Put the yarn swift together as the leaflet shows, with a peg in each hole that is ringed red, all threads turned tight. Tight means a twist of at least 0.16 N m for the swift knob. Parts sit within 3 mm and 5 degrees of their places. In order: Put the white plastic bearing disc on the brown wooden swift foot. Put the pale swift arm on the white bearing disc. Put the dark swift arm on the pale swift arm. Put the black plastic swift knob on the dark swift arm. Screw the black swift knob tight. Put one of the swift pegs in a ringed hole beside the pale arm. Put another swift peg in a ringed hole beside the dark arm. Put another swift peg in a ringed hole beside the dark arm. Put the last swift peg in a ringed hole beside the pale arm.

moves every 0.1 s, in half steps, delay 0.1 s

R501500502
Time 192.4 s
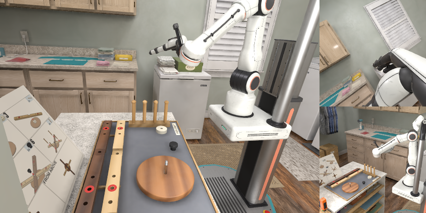C523 R501527509428524565558472576136t521485675i530648677m506649678r482650673l460647646e606471489

hold
Ri501500500m501500500r500485502l500497502
Ri503500500m502500500r501441491l502469509
Ri503500500m503500500r502417458l509424494
Rr503431425l510414454
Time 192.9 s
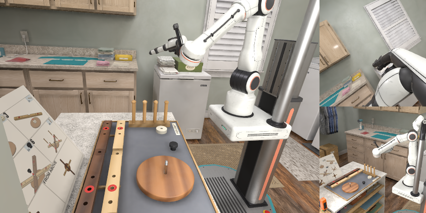C523 R501527509428524565558472576136t521485675i533648677m508649678r483588660l464608655e606471489

Rr502469435l506447436
Rl501487452
Rr501500492l499502479
Ri501498501r501500497l501501493
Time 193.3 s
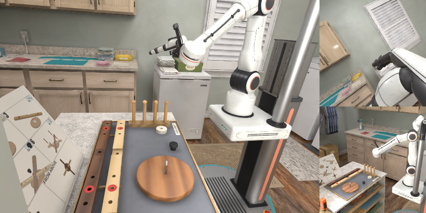C523 R501527509428524565558472576136t521484675i533648677m509649678r485557596l469555589e606471489

R500500500501498497500t500506501i501491501m500494500l501500496
R501500494499498491500t500511502i500486501m500488500
R502502492497496485500t500512501i500488500m500488500
R501504487497492478500t500512500i500490499m500488500
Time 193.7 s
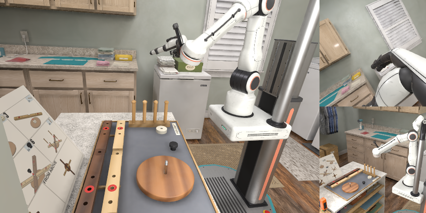C523 R501528508428529563555469577120t521495677i533634678m509638678r486557594l469555585e607471490

R502506482497490471500t500510500i500489500m500488500
R502508477498488463500t500511500i500488500m500488500
R500508474497486459500t500512500i500487500m500488500
R500508471498486456500t500510500i500488500m500488500
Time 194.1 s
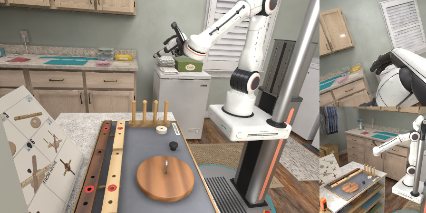C523 R502531503434549557539458582091t522509677i534619678m509623678r486557594l469555585e611471492

R500510471498484456500t500510500i500495500m500488500
R500512471496482457500t500510500i500495500m500495500
R500512471494480458500m500495500
R499510469495478460500t500502500i500496500l501500499
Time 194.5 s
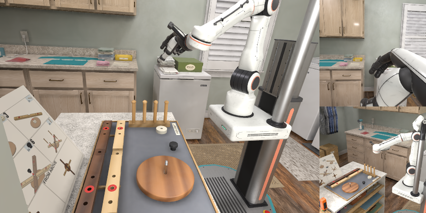C523 R502535495447570548513451586070t521521677i534611678m509613678r486557594l469555585e614471495

R497512471495476460500t501511498i500491499m500490498r500501497l501501496
R497512471495476460500t500501500i500499500m500499500r500501500l500500499
R499512469496474462500i500502500l500500501
R499514469496472464500
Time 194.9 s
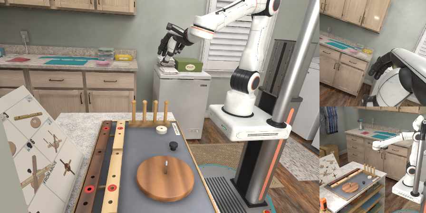C523 R503539488464585538482454587063t522524677i534608678m509609678r486557593l470555584e616471496

R499514469494470466500
R499516469494468466500
R501516468494466468500
R500516467493466471500
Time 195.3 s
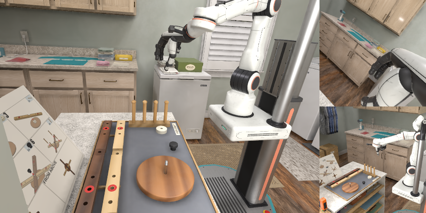C523 R503543480481594528451466580066t521523677i534610678m509610678r486558594l470555585e618472498

R500516467494464473500
R500518467494462473500
R501518466494462476500
R500520464494460480500
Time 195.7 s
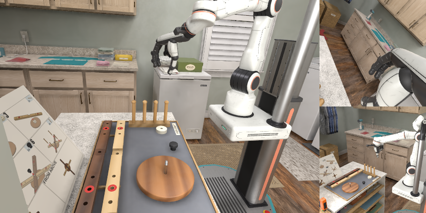C523 R504547472493597522428480566066t521523677i534610678m509610678r486558594l470555585e620472498

R502520463493458483500
R503520465493456486500
R504520462492456488500
R504522462492456491500
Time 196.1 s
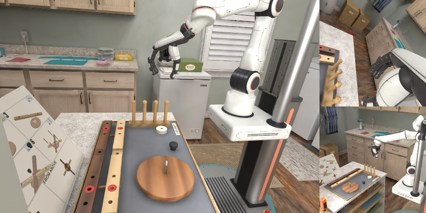C523 R504552462501599517407495536066t521523677i534610678m509610678r486558594l470555585e622472500

R504522462494456494500
R506522462494456499500
R507524460494454502500
R509524458493454504500
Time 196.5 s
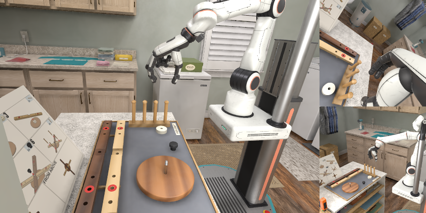C523 R505558453499599515400499501066t521523677i534610678m509610678r486558594l470555585e626473501

R507526460494456509500
R509528458494456513500
R510540460494458513500
R509560463494460513500
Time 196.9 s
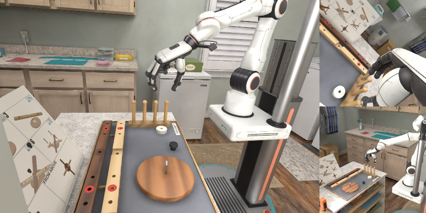C523 R506564443487599511406491468066t521523677i534610678m509610678r486558594l470555585e629474503

R506578472495470510500
R503586486495484508500
R501582497
R501568502
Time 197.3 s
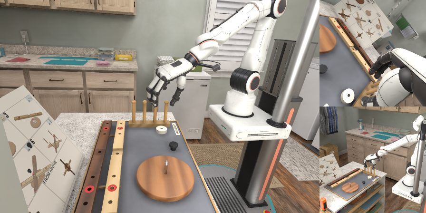C523 R506581439480598507412485454066t521523677i534610678m509610678r486558594l470555585e624472500

R501554502
R502538503
R502524503
hold
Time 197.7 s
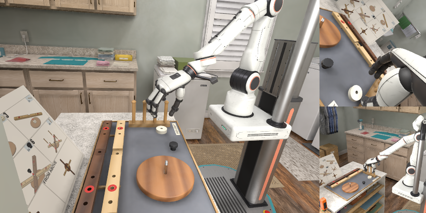C523 R506590438480598507412485455066t521523677i534610678m509610678r486558594l470555585e619472497

hold
hold
hold
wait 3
R501486502
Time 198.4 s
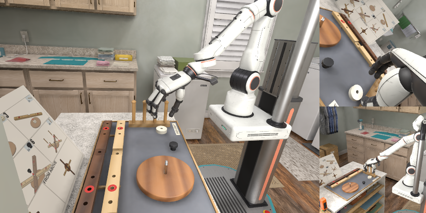C523 R506591439480598506412485455066t521523677i534610678m509610678r486558594l470555585e619472497

R501476502
R500476500507500500500
R501490497514500500500
R503518493522500500500
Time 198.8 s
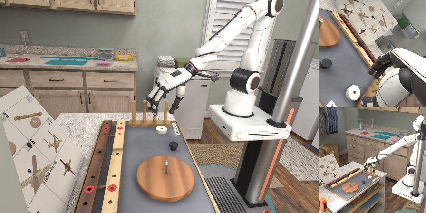C523 R506586439480597511412487454066t521523677i534610678m509610678r486558594l470555585e620472498

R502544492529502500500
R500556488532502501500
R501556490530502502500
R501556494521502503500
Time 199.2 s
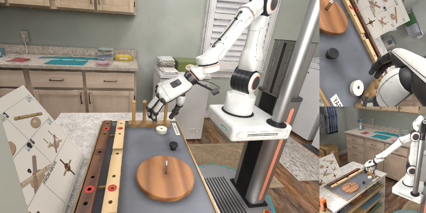C523 R507597438480592533411498454066t521523677i534610678m509610678r486558594l470555585e607471489

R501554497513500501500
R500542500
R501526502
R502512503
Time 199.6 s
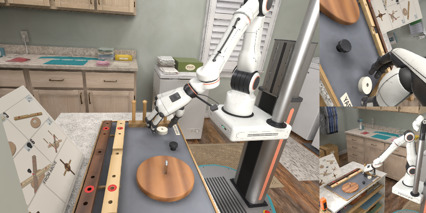C523 R507607437480590539411501454066t521523677i534610678m509610678r486558594l470555585e600473482

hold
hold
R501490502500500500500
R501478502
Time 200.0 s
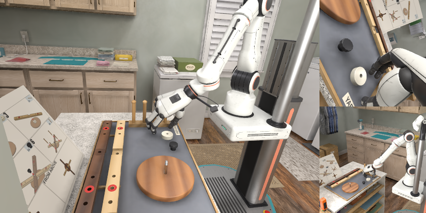C523 R507607438480590539411500454066t521523677i533610678m509610678r486558594l470555585e600473482

R501460502499500498500
R503452501495498496500
R503460498490492492500
R506474494484488487500
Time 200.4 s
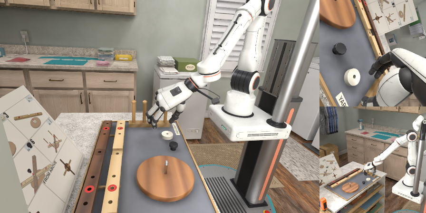C523 R507598437481592535413501451066t521523677i533610678m509610678r486558594l470555585e607471488

R506490494480488484500
R506502494478488485500
R506506494482490488500
R504506495487492492500
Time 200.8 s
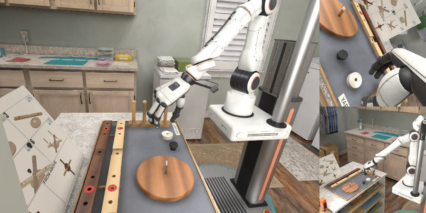C523 R509598434489597520417502444066t521523677i533610678m509610678r486558594l470555585e609471491

R502504496490494495500
R504506499491496494500
R504506499490494492500
R502504499491494494500
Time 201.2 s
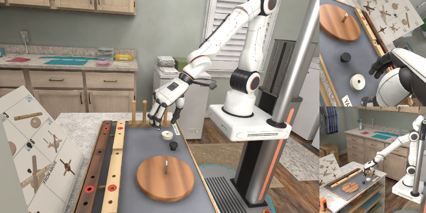C523 R510599433492599513420502440066t521523677i533610678m509610678r486558594l470555585e609471491

R501504497491496494500
R502504496491496494500
R503504498491494494500
R503504498491494494500
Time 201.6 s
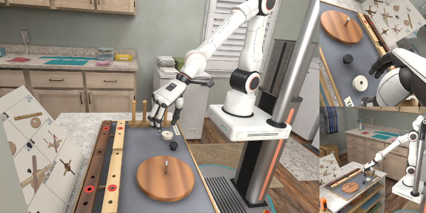C523 R510601432496600507423502437066t521523677i533610678m509610678r486558594l470555585e607471490

R502506496491494497500
R502516496491496497500
R502532496492496495500
R501534497
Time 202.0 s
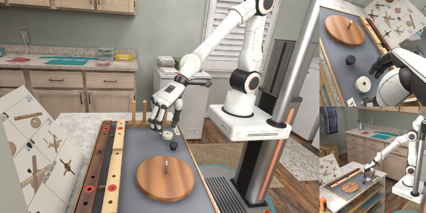C523 R511605431500600501425500434066t521523677i533610678m509610678r486558594l470555585e603472489

R500526500
R501512502
hold
hold
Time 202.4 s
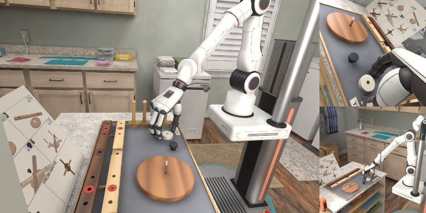C523 R510608431500600500425501434066t522523677i533610678m509610678r486558594l470555585e600472487

Rt499500500
hold
R503494501
R503482501
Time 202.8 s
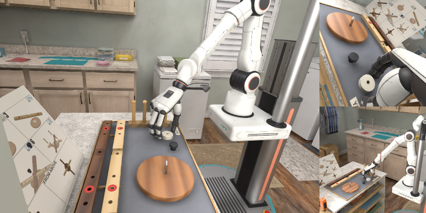C523 R511608431501600501425501434066t522523677i533610678m509610678r486558594l470555585e600472487

R504468495
R508458490
R508482487
R507518488
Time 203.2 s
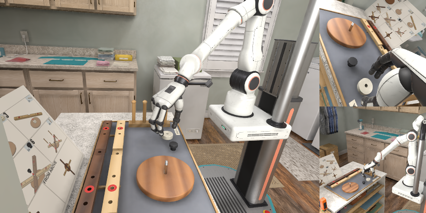C523 R512602429499600500425500434066t521523677i533610678m509610678r486558594l470555585e605472489

R505534492
R501528497
R501514502498500501500
hold
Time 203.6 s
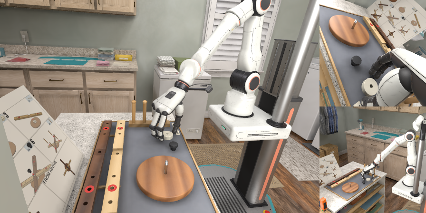C523 R512608427500600500425500434066t521523677i533610678m509610678r486558594l470555585e600472487

hold
Rt500499500
Rt500501500i500499500m500499500
Rt500504500i500495500m500495500
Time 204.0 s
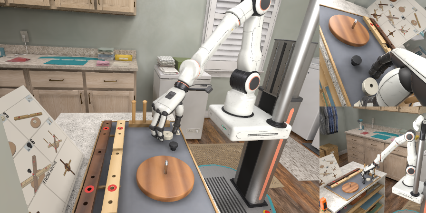C523 R512608428500600500425500434065t521524676i533610678m509610678r486558594l470555585e600472487

R500502500
R500502500498500501500i500496500m500495500
Ri500496500m500495500
Rt500505500i500496500m500495500
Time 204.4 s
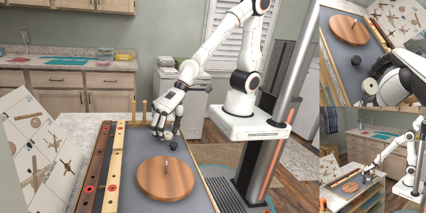C523 R512608428501600500425501434060t522524676i534605678m509604678r486558594l470555585e600472487

Rt499500500i500495500m500495500
Ri500495500m500495500
Ri500495500m500495500
Rt500501500i500495500m500495500
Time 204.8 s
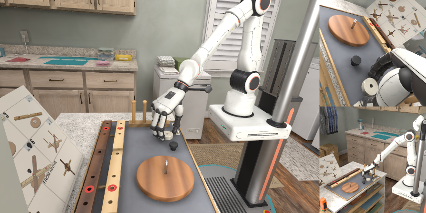C523 R512608427501600500425500434056t522523676i534601678m509597678r486558594l470555585e600472487

Ri500495500m500495500
Ri500494500m500495500
Ri500494500m500495500
R504496502i500494500m500495500
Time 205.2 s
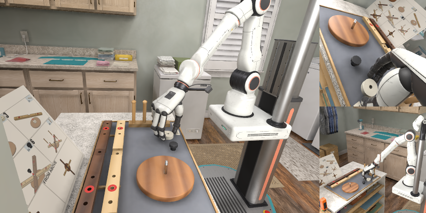C523 R512608427500600500425500434051t522522676i534597678m508591678r486558594l470555585e600472487

R504484502i500493499m500495500
R502464499i500493500m500495500
R501448497i500494500m501500500
R501444490500504500500i500495500
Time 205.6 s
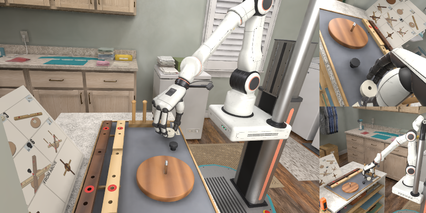C523 R512602427499600499425499434044t522522677i534588678m509587679r486558594l470555585e605472489

R500448478500508500500i500494500m500501499
R499454469502508499500t500508500i499497499m500497499
R499466462502510499500t501521497i498492497m499491497r500500497l500500497
R498476456500514500500t502533494i497487495m499486495r500500496l501500496
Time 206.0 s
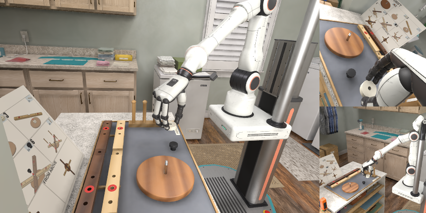C523 R512592420500600500421500439041t521524677i534586678m509587678r486558593l470555584e609471491

R498482453500514500500t503537491i497483494m499483493r500500496l501501496
R499486451500514500500r499500496l501501496
R498490446498516501500t503537491i497481494m499482493r499500496l501501496
R496492443498516501500r500501496
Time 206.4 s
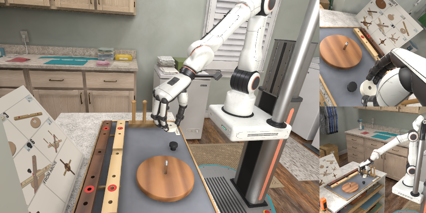C523 R511589409500600500414500448039t521526677i534586678m509587678r486557587l470557579e606472488

R496490436498518501500r500501496l500501497
R498490420498522501500
R496490407498526501500r500501496l500501497
R496488402500528500500
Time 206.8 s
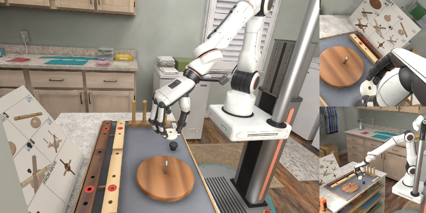C523 R510588391500600500407500463039t521526677i534586679m508586678r486558583l469558575e599473478

R497488404500526500500r500501497l500501497
R497488411498524501500r499502498l500501498
R497494423498522501500
R497502437498518501500
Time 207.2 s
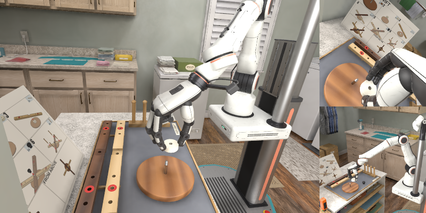C523 R509586371500600500402500482039t521526677i534586679m508586678r486560580l469559572e592479462

R499510458498512501500
R501516480
R501514497
Rt503535492i497483494m500483493r500501499
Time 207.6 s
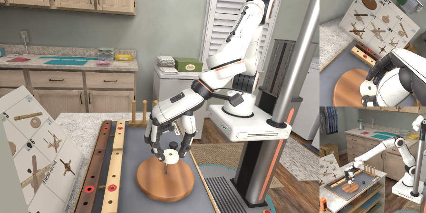C523 R509589365500600500401500488039t521526677i534586679m508586678r486560580l469559572e590482456

R501500504t502528494i498487495m500487494l500501499
hold
hold
R497498502497500502500t502528495l501500501
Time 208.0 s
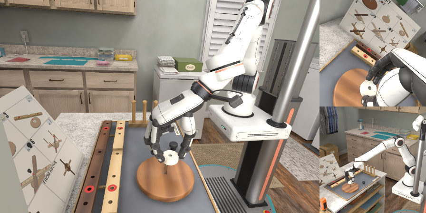C523 R509589365500600500401500487039t521525677i534586678m509587678r486561579l468560571e590482456

R495500503495500503500
R493504504495500503500
R495508503496500505500
R499512503
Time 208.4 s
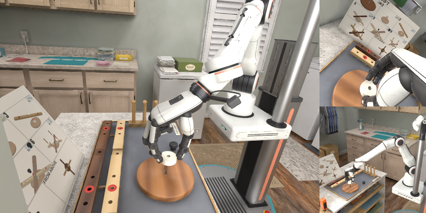C523 R507590365497600497401497487040t521525677i534585678m509586678r486561579l469560572e590482457

R501514502
R501512502t503530494i497487496m499486495
R501508502t503529494m499487495
R499504503t503528494
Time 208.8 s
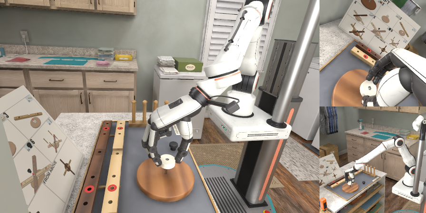C523 R507594365496600497401496487040t521525677i534586678m509586678r486561579l469560572e589482456

R499504503
hold
Rt502530494m499486494
Rt502533493i497484495m499485494
Rt503537492i497483494m499483493
R501502504t503538491i497482494m499483492
hold
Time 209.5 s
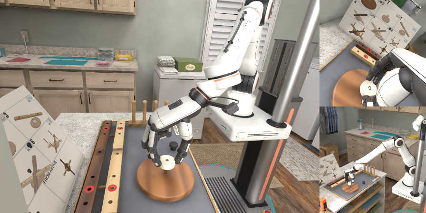C523 R507594365496600497401496487039t522525677i534586678m508586678r486561579l469560572e589482456

hold
Rt502535492i497484494m500484493
R499496503t502528495i498487496m500487495
R501496502
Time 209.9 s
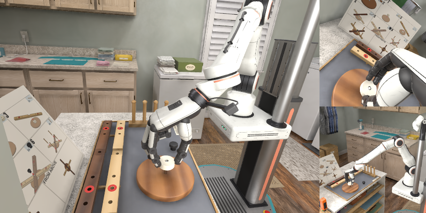C523 R506594366496600497401496488039t522525677i534585678m509586678r486561579l469560572e589482456

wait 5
R501496502
hold
hold
hold
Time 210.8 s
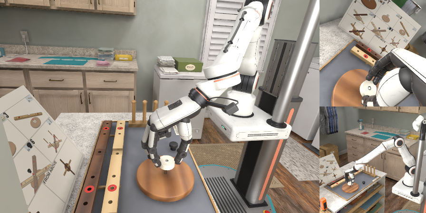C523 R506594366496600497401496488040t522525677i535586679m509586678r486561579l469560572e589482456

R501508502
R503520501
R503528501
R501528502t502530494i497486495m500486494
R502524503t502528494i497487495m500487494
